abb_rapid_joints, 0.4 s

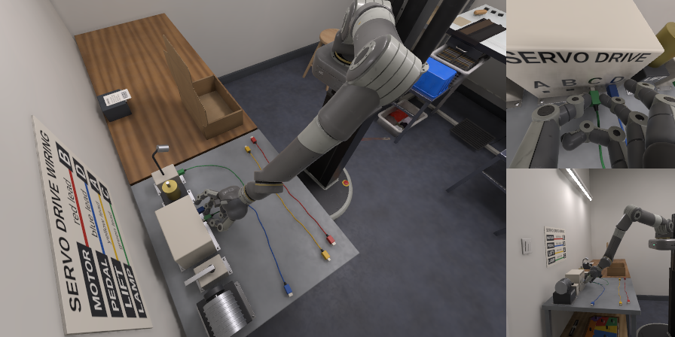R joints -40 72 -27 99 54 -22 96, 726 68 854, 65 -31 -69, -29 -95 14, 11, tips 0 -10 173, 30 66 178, 0 24 178, -30 -25 119. Torso joints 912. Camera 800 399 1669, -33 -42 -84, -80 61 1
MoveAbsJ [-40.4,71.6,-27.1,98.9,53.8,-21.7,96.4], vmax, fine, tool0;
g_MoveTo 11.0;
Set_thumb [0.0,-10.0,172.7];
Set_index [30.3,66.4,178.3];
Set_middle [0.0,24.3,177.9];
Set_ring [-30.3,-25.2,119.3];
Set_torso [911.8];

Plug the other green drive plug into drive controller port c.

MoveAbsJ [-40.7,70.6,-25.9,101.5,53.6,-23.9,97.9], vmax, fine, tool0;
g_MoveTo 0.0;
Set_thumb [0.0,8.6,162.7];
Set_index [30.3,66.5,178.3];
Set_middle [0.0,-0.1,169.3];
Set_ring [-30.3,-25.2,119.1];
